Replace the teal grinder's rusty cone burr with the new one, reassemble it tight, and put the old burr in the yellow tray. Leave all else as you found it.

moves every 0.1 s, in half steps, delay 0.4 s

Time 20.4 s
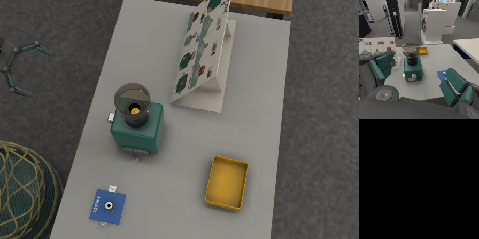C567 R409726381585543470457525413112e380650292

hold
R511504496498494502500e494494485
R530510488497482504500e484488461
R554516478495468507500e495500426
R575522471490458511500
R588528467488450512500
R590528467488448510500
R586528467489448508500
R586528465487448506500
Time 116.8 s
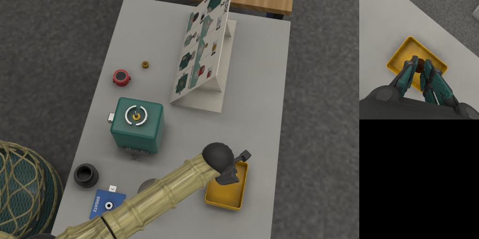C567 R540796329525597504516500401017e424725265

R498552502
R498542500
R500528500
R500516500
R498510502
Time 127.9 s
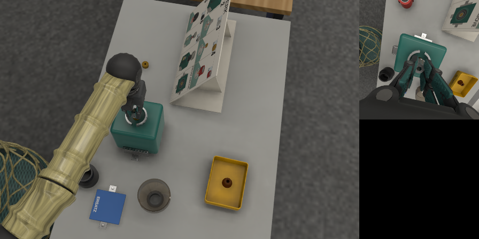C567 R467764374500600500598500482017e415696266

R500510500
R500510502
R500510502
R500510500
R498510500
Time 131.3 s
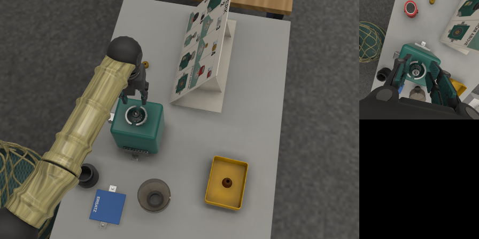C567 R467759386500600500600500498044e416696275

R500516607502464498500
R500530603502464498500
R502546593500466498500
R501562587500466498500
R501578573500466498500
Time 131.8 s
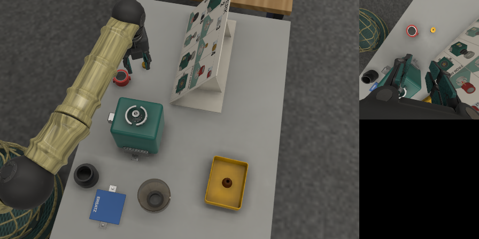C567 R468760415499600499596501530044e419701303

R501588559500464498500
R501596545502464498500
R501604533502466498500
R501606520500466498500
R502598512500468498500
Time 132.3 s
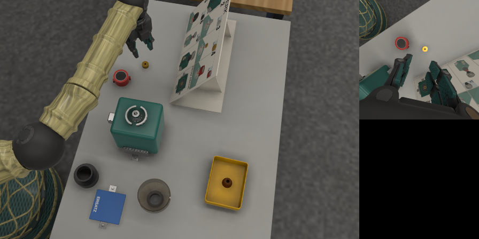C567 R468776438499600499581501559044e419714327

R501576506500476498500
R500554502502484500500
R498530498502490500500
R498516498
R500506500
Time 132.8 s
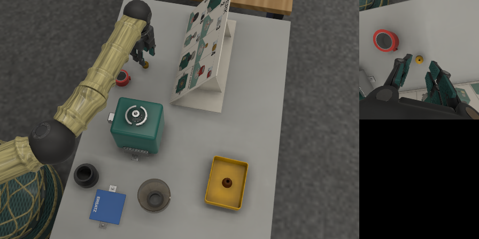C567 R469802445500600500559500581044e420730336

hold
hold
hold
R500518500
R500534502
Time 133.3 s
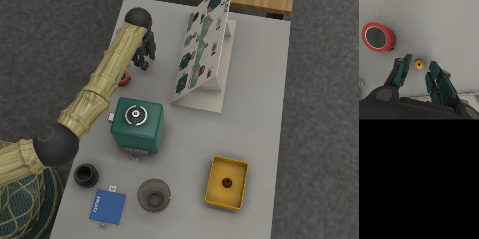C567 R469808445500600500554500584044e421735335

R500534502
R500520500
R500510498
hold
R500500500
R498498500500500500470
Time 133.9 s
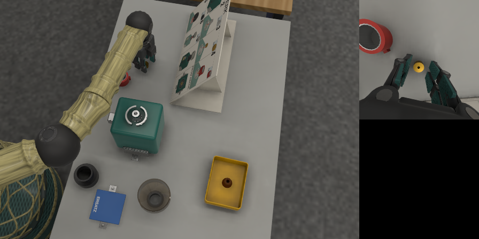C567 R469813445500600500554500584044e421738336

hold
R500500500
hold
hold
hold
